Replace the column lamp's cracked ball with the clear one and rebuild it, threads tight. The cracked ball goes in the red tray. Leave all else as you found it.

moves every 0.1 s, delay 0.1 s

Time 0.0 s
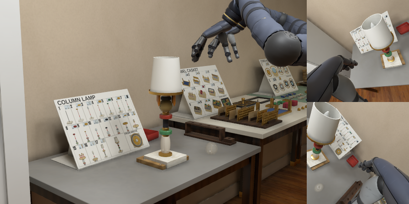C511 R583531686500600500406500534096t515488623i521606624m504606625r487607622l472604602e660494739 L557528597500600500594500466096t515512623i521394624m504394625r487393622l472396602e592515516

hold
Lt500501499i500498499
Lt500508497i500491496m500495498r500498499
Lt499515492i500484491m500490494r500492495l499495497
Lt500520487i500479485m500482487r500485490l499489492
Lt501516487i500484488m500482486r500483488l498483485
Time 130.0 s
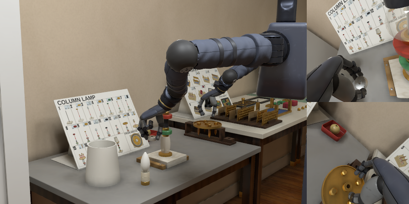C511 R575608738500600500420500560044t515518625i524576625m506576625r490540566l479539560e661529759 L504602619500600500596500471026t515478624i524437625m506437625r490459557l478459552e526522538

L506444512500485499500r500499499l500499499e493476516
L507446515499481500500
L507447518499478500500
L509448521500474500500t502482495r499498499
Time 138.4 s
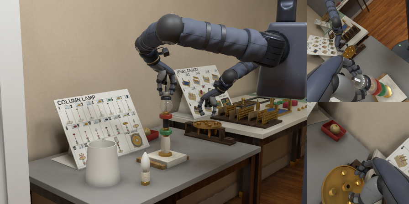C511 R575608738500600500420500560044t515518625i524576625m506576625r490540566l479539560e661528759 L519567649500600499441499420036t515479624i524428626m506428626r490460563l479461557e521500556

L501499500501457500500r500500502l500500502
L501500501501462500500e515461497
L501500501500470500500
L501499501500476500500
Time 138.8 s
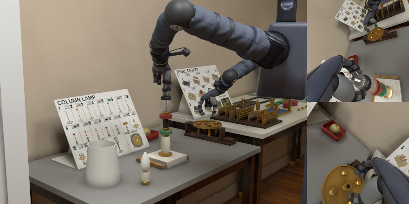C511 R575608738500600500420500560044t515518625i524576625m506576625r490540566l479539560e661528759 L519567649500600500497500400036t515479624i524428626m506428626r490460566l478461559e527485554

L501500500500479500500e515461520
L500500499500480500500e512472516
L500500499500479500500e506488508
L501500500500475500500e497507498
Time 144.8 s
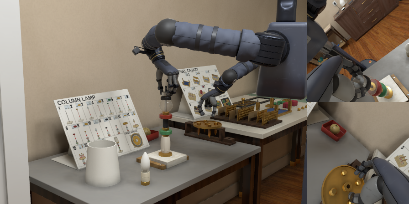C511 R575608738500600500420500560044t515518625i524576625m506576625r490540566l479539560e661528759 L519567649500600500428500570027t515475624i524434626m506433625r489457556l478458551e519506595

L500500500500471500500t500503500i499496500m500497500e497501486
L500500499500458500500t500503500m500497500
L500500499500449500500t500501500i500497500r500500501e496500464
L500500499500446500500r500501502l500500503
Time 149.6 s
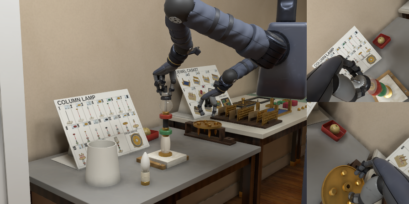C511 R575608738500600500420500560044t515518625i524576625m506576625r490540566l479539560e661528759 L519567649500600499563499422025t516473624i524434625m506433625r490459557l478458551e526486557

L499500499500531499500
L499500500500529500500e496518489
L499500500500528500500e491535486
L498500499500529499500t500485496i499506498m500508497e489544488
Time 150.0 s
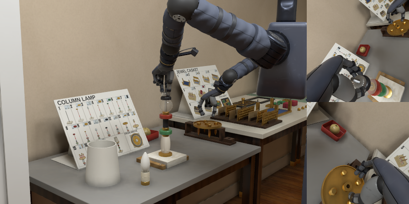C511 R575608738500600500420500560044t515518625i524576625m506576625r490540566l479539560e661528759 L519567649500600499521500402025t515473624i524435625m506433625r490457556l478458551e527487552

L499500500500533500500t499488497m500507498e489546494
L499500500501538500500t499486496i499507498m500508497e488549504
L499500499500543500500t499483495i499508498e488544513
L499500499500548500500t499482495m500509497
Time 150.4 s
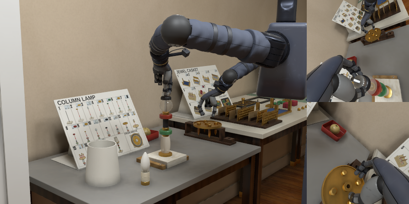C511 R575608738500600500420500560044t515518625i524576625m506576625r490540566l479539560e661528759 L519567649500600500473500404025t516474624i524435625m506433625r490457556l478458551e522506550

L499500500500553499500t499483495
L499500500499556499500e489508547
L500500501499556500500
L500500501499556501500e495497552
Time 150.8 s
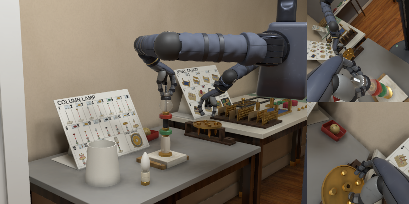C511 R575608738500600500420500560044t515518625i524576625m506576625r490540566l479539560e661528759 L519567649500600501415501448025t516473624i525434625m507432625r490457556l478458551e517516564

L500500500499556500500e498493553
L500500500499556500500
L501500501499554501500e504488543
L501500501499546501500e506477536
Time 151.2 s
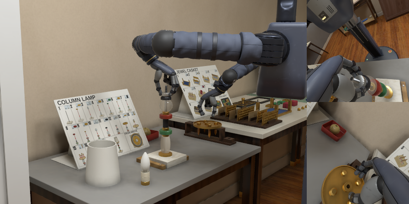C511 R575608738500600500420500560044t515518625i524576625m506576625r490540566l479539560e661528759 L519567649501600501403500526025t515473624i524435625m507433625r490457556l478458551e516515584

L501500500499535501500e507473526
L501500500499519501500
hold
hold
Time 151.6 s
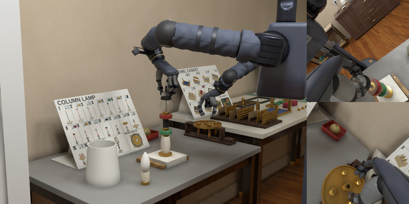C511 R575608738500600500420500560044t515518625i524576625m506576625r490540566l479539560e661528759 L519567649501600501428500570025t516474624i525435625m507433625r490457556l478458551e518507595

Lt498484496i498507498m500508497
Lt499493498i499503499m500504499
L501500500499499501500t500501500i500499500m500499500
L501500500499496501500t500501500i500498500m500498500
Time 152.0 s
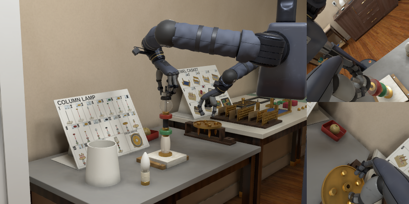C511 R575608738500600500420500560044t515518625i524576625m506576625r490540566l479539560e661528759 L519567649501600500429500570026t516475624i524434625m507433625r490457556l478458551e518507595

L500500500500485500500t500502500i500497500m500497500
L500500500500471500500t500503500i500496500m500496500e497501485
L500500500500458500500
L499500499500449500500i500498500e496499465
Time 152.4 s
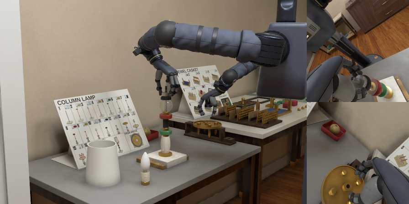C511 R575608738500600500420500560044t515518625i524576625m506576625r490540566l479539560e661528759 L519567650500600500407500538034t516478624i524430625m507428625r490457556l478458551e517507589

L499500499500445500500t499500500i500498500r500501502l501502503
L500499499500445500500t499500500r500502506l501502506e501497451
L501499499500445500500r500501504
L500499499500444500500i499500500r500503504l500500502e508490451
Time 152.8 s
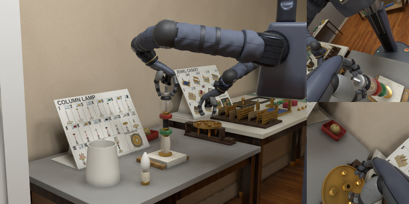C511 R575608738500600500420500560044t515518625i524576625m506576625r490540566l479539560e661528759 L519567649500600499405500469036t515479624i524428625m507428625r490459560l479460555e517507575

L500499500501444500500r500502504l500500502
L500499500501445501500e514480461
L501500500501452500500l500500502
L501499500501458500500r500499501l500500502e514470484
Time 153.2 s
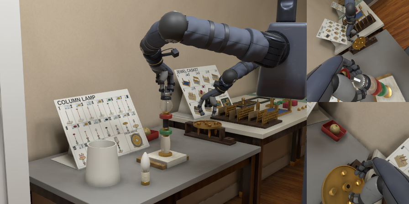C511 R575608738500600500420500560044t515518625i524576625m506576625r490540566l479539560e661528759 L519567649500600499457499410036t515479624i523428625m507428625r490461564l479461558e521501556

L501500500500463501500r500499501
L501499501500470501500r500499501
L501500501500476500500e514459515
L500500500500479500500
